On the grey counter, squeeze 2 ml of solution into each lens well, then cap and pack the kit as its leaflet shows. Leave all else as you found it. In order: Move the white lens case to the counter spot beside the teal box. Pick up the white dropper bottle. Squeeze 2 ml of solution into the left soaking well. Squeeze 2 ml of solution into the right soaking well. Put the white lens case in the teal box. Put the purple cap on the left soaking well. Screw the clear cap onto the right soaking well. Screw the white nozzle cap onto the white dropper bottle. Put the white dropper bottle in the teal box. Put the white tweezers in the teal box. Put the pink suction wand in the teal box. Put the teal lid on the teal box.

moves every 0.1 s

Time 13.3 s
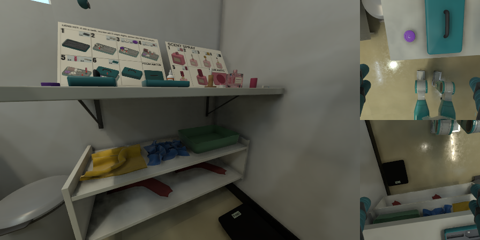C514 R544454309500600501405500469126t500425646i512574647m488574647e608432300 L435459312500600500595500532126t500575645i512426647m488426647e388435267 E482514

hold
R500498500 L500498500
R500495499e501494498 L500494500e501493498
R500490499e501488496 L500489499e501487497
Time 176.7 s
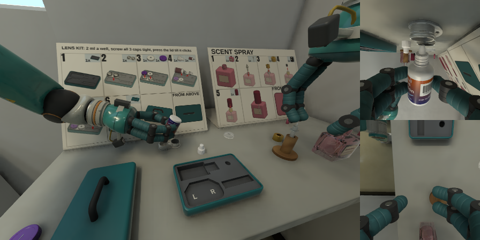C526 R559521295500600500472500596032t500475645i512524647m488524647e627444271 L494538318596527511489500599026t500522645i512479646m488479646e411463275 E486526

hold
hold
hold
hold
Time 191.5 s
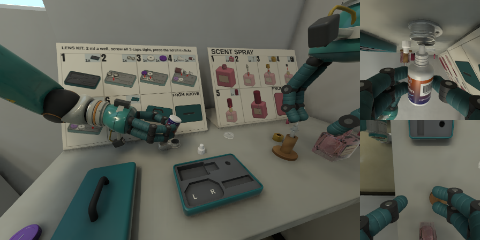C526 R559521295500600500472500596032t500475645i512524647m488524647e627444271 L494538318596527511489500599026t500522645i512479646m488479646e411463275 E486526

hold
hold
hold
hold
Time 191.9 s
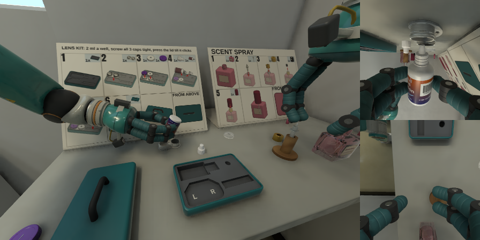C526 R559521295500600500472500596032t500475645i512524647m488524647e627444271 L494538318596527511489500599026t500522645i512479646m488479646e411463275 E486526

hold
hold
hold
hold
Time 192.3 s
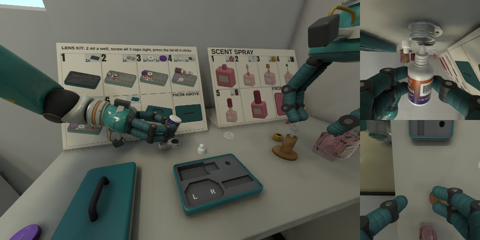C526 R559521295500600500472500596032t500475645i512524647m488524647e627444271 L494538318596527511489500599026t500522645i512479646m488479646e411463275 E486526

hold
hold
hold
hold
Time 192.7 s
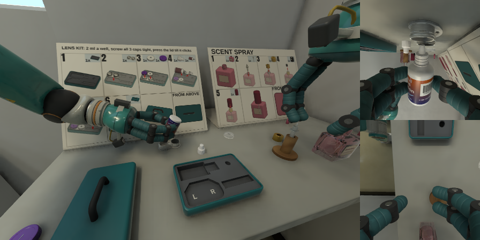C526 R559521295500600500472500596032t500475645i512524647m488524647e627444271 L494538318596527511489500599026t500522645i512479646m488479646e411463275 E486526

hold
hold
hold
hold
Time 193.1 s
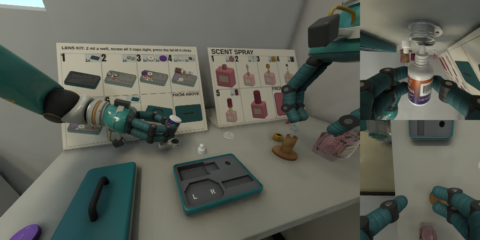C526 R559521295500600500472500596032t500475645i512524647m488524647e627444271 L494538318596527511489500599026t500522645i512479646m488479646e411463275 E486526

hold
hold
hold
hold
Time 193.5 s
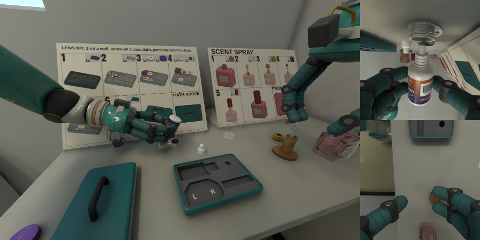C526 R559521295500600500472500596032t500475645i512524647m488524647e627444271 L494538318596527511489500599026t500522645i512479646m488479646e411463275 E486526

hold
hold
hold
hold
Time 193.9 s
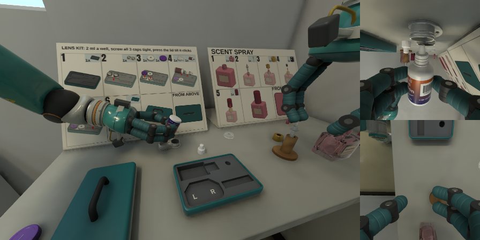C526 R559521295500600500472500596032t500475645i512524647m488524647e627444271 L494538318596527511489500599026t500522645i512479646m488479646e411463275 E486526

hold
hold
hold
hold
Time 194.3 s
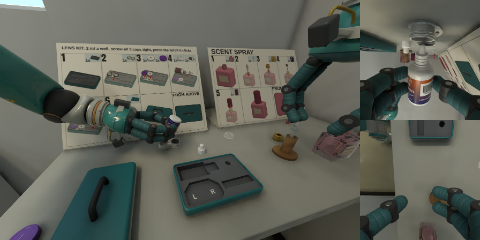C526 R559521295500600500472500596032t500475645i512524647m488524647e627444271 L494538318596527511489500599026t500522645i512479646m488479646e411463275 E486526

hold
hold
hold
hold
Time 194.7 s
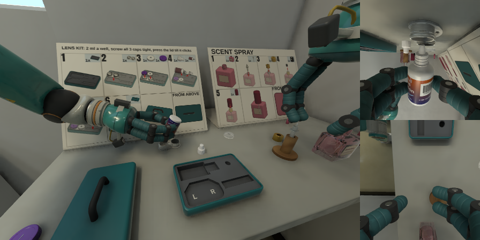C526 R559521295500600500472500596032t500475645i512524647m488524647e627444271 L494538318596527511489500599026t500522645i512479646m488479646e411463275 E486526

hold
hold
hold
hold
